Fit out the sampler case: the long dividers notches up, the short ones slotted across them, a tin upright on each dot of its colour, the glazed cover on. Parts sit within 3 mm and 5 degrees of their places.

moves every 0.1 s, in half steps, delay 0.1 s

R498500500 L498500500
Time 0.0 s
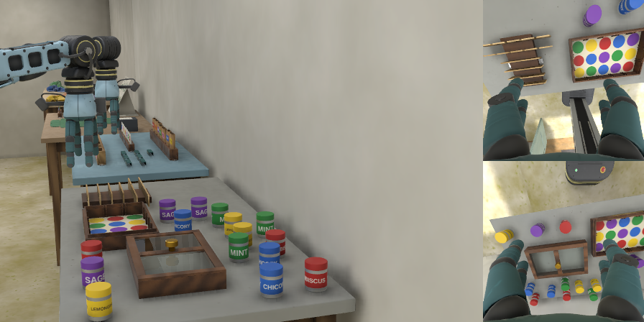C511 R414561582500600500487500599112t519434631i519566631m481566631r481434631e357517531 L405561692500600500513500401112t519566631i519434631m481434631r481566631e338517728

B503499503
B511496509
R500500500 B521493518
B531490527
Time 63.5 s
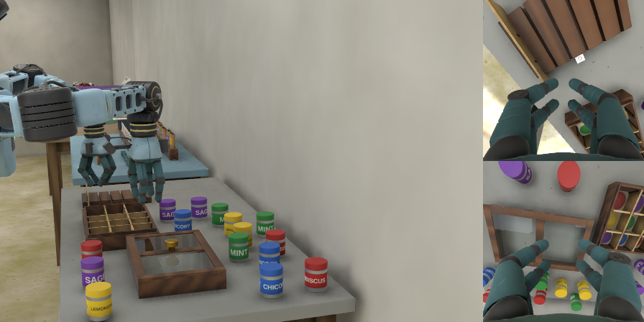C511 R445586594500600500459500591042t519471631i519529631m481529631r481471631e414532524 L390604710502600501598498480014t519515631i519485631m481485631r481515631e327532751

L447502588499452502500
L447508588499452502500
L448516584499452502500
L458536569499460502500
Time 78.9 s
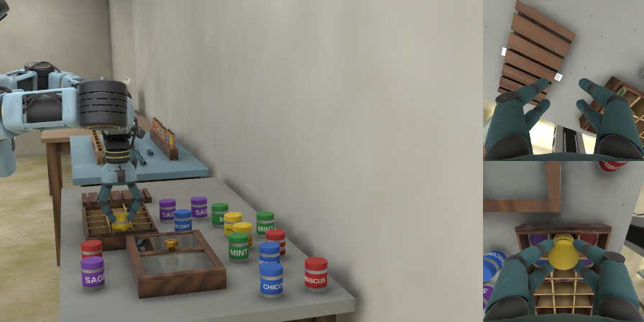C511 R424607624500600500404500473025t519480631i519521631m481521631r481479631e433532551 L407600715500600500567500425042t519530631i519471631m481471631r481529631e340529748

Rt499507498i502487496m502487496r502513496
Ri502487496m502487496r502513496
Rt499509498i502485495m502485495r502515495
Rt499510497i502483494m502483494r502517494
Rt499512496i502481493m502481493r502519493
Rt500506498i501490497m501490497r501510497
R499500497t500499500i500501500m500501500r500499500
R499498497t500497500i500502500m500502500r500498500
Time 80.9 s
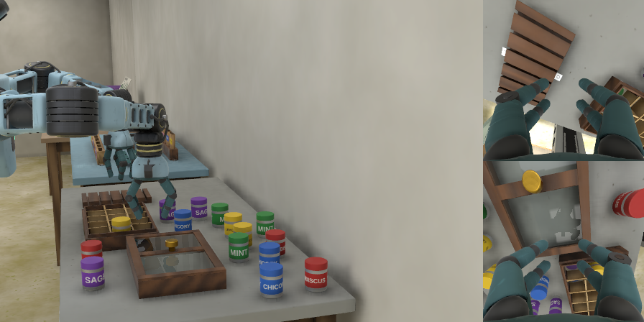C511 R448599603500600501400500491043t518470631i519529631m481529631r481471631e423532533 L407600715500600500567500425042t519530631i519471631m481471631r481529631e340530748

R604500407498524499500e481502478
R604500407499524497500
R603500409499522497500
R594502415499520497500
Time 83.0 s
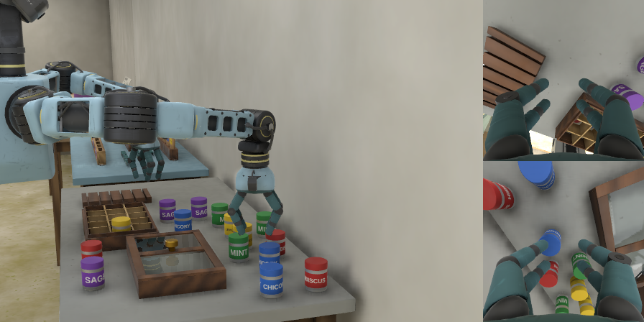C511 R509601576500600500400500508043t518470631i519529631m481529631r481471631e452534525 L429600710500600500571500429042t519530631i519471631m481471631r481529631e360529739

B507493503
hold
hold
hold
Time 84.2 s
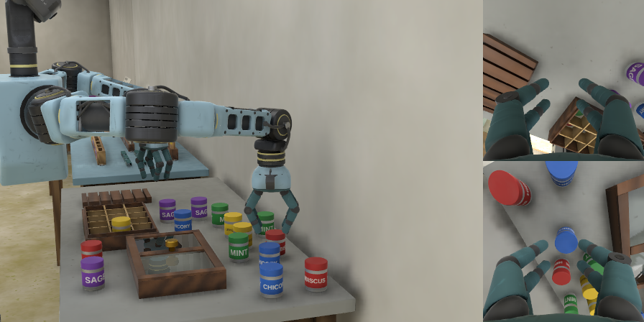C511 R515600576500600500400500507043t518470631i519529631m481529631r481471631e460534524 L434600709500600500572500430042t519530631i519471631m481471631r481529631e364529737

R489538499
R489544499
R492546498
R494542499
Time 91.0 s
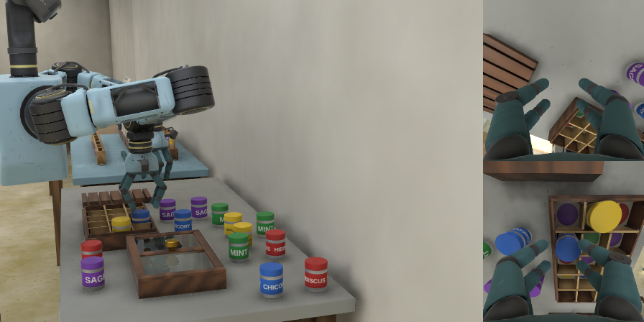C511 R437603641500600500404501473042t519471630i519529631m481529631r481471631e473527577 L434600710500600500572500430042t519530631i519471631m481471631r481529631e364530737

R630482492t500500501
R637492491
R640498490e501506464
R642500491
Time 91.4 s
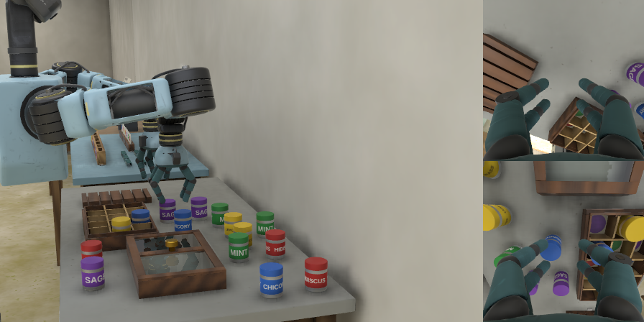C511 R457599640500600501404500472043t519470631i519529631m481529631r481471631e473527567 L434600709500600500572500430042t519530631i519471631m481471631r481529631e364530737

R642502491
R640506490
R633514491
R610526492
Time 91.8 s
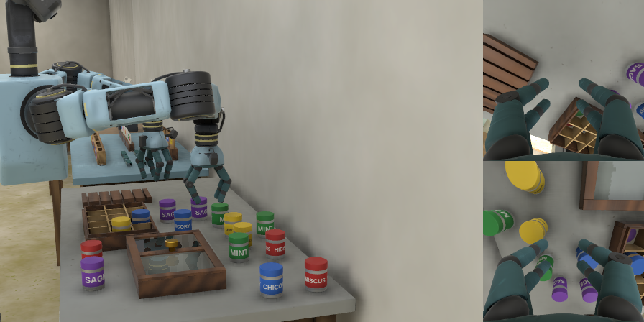C511 R480600639499600500404499473043t519471631i519529631m481529631r481471631e474529564 L434600709500600500572500430042t519530631i519471631m481471631r481529631e364529737

R581538494499500497500
R548532496
hold
hold
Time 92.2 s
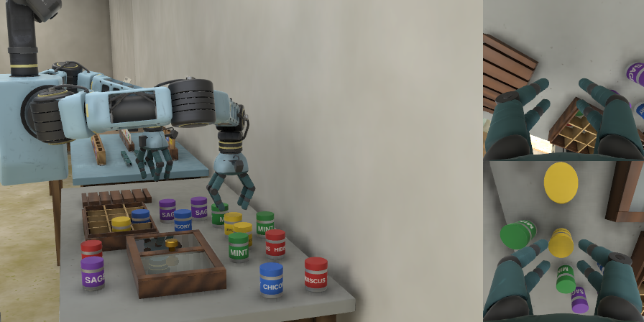C511 R493605638500600500404500473043t519471631i519529631m481529631r481471631e474533565 L434600709500600500572500430042t519530631i519471631m481471631r481529631e364529737

hold
hold
R501512498e500498504
R504522497
R504532497
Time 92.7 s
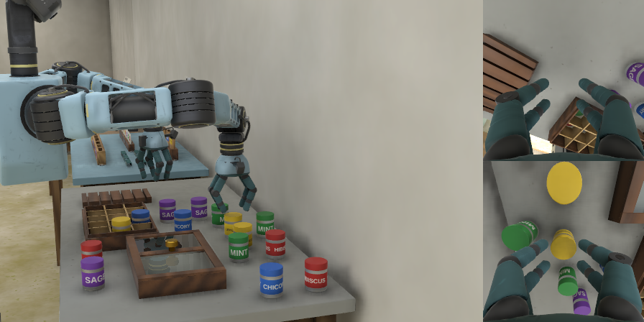C511 R493606638500600500404500472043t519471631i519529631m481529631r481471631e474533566 L434600709500600500572500430042t519530631i519471631m481471631r481529631e364529737

R502532496
R501524498
hold
hold
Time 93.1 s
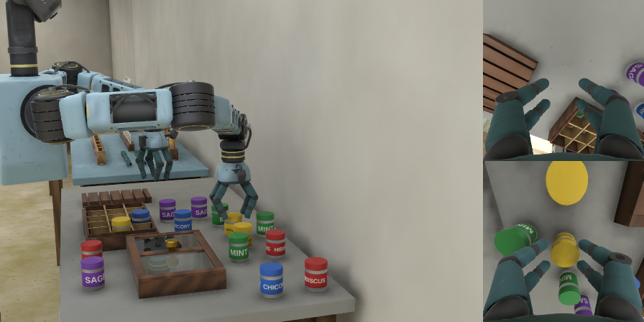C511 R494610637500600500404500472043t519471631i519529631m481529631r481471631e474535566 L434600709500600500572500430042t519530631i519471631m481471631r481529631e364529737

hold
hold
R495502497t500505500i500496500m500496500r500505500
R492504498500502500500
Rt500505500i500496500m500496500r500505500
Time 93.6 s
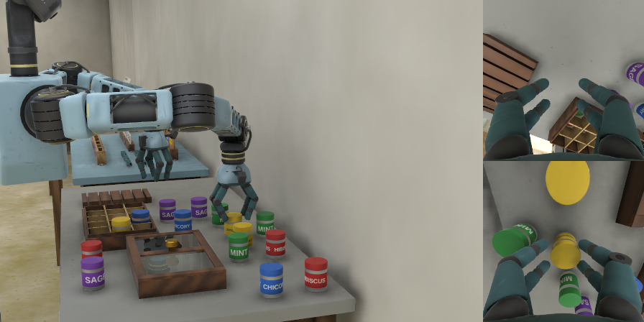C511 R494611638500600500404500472041t519472631i519529631m481529631r481471631e474535566 L434600709500600500572500430042t519530631i519471631m481471631r481529631e364529737

Rt500505500i500496500m500496500r500505500
Rt500505500i500496500m500496500r500505500
R498496499t500505500i500496500m500496500r500505500
R496474498t499501500i500499500m500499500r500501500
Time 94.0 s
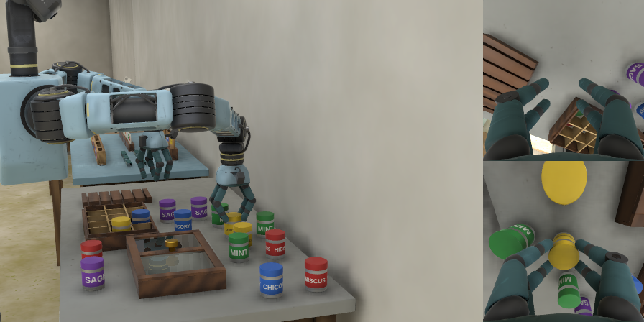C511 R493612637500600500404500473030t519478631i519524631m481524631r481477631e474535566 L434600709500600500572500430042t519530631i519471631m481471631r481529631e364529737

R493448501t499505498i500492498m500492498r500508498
R481418506t500510496i500484495m500484495r500516494
R465398515t500513495i500480493m500480493r500520492e495454497
R438402525e493452508
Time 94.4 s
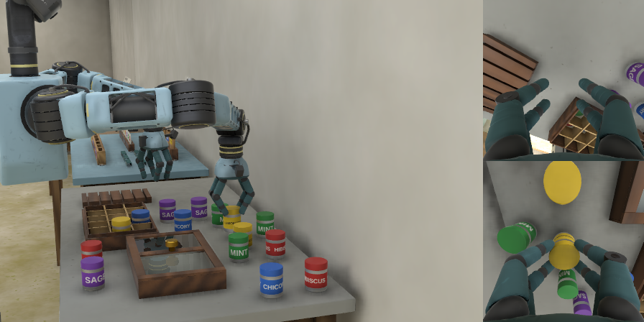C511 R492605638500600500404500473026t519480631i519523631m481523631r481479631e474533565 L434600709500600500572500430042t519530631i519471631m481471631r481529631e364529737

R415416535r500518493e493456521
R394442544e493466533
R382464549e494476545
R375482552e493482555
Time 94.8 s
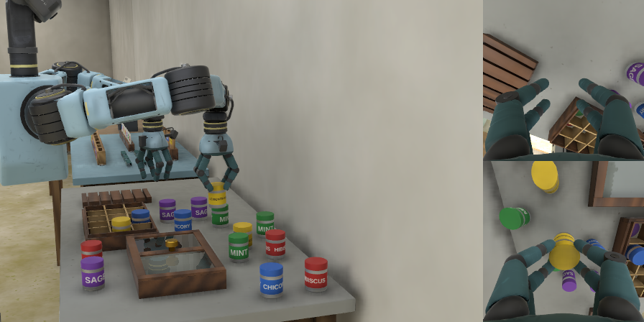C511 R481591643501600500404501473025t519481630i519522630m481523631r481480630e473526567 L434600709500600500572500430042t519530631i519471631m481471631r481529631e364529737

R371492552e490486563
R371498552e488488568
R371498552e484490575
R371500552e479490580
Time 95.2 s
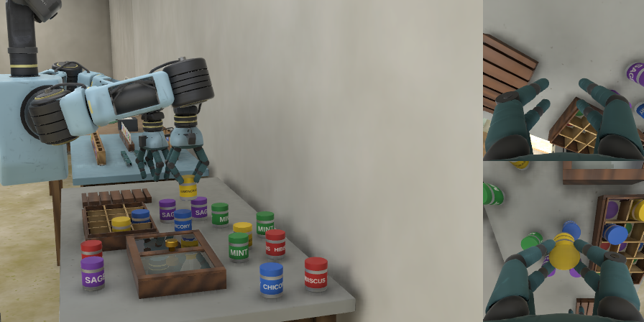C511 R461589651501600500404501473025t519481630i519522630m481523631r481480630e472523577 L434600710500600500572500430042t519530631i519471631m481471631r481529631e364529737

R371502552e473494586
R371504552e468496587
R376510551e464500587
R397520542e466506575
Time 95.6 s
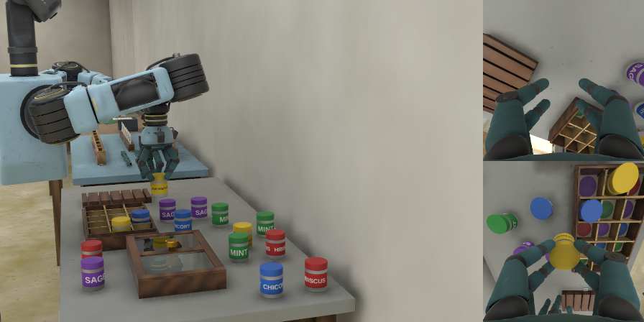C511 R444589659501600499404501473025t519481630i519522630m481523631r481480630e468521590 L434600710500600500572500430042t519530631i519471631m481471631r481529631e364529737

R421526532e474512556
R451522519502498501500e483510536
hold
hold
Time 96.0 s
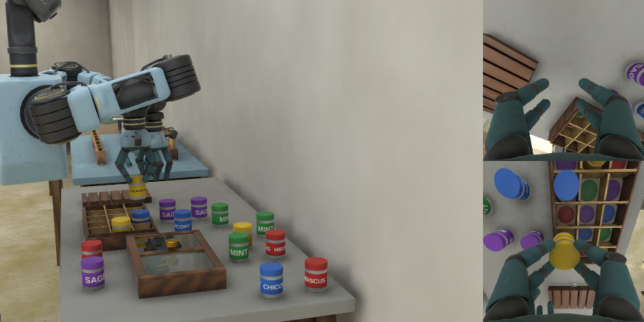C511 R427593666501600499404501473025t519481630i519522630m481523631r481480630e463522601 L434600710500600500572500430042t519530631i519471631m481471631r481529631e364529737

R496502498
hold
hold
R500514496t500510497m500480493r500517494
R500530496
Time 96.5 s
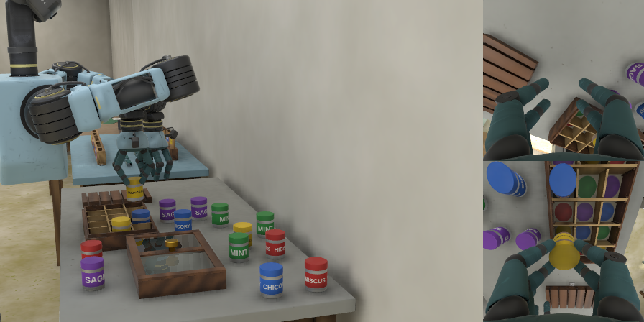C511 R426594667500600500404500473025t519481630i519522630m481523631r481480630e462523602 L434600710500600500572500430042t519530631i519471631m481471631r481529631e364529737

R500546496
R500554496
R499558497
R499558497
